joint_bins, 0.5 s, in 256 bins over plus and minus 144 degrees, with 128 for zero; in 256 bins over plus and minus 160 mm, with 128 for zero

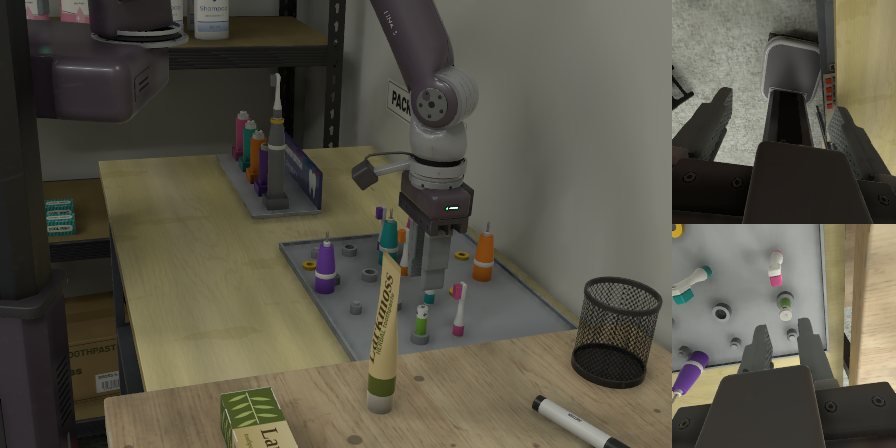R joints 116 47 35 67 1 32 -49, -136 -593 103, 1 0 -100, -93 -37 -1, 27. L joints -17 8 7 128 0 37 17, 333 102 327, 0 0 -100, 0 -100 0, 94. Torso joints 873. Base. Camera -1050 -503 549, 92 3 -39, 5 -100 5

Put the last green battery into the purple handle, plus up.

128 131 128 126 128 127 128 74 128 128 128 128 128 128 128 255 128 128 128 128
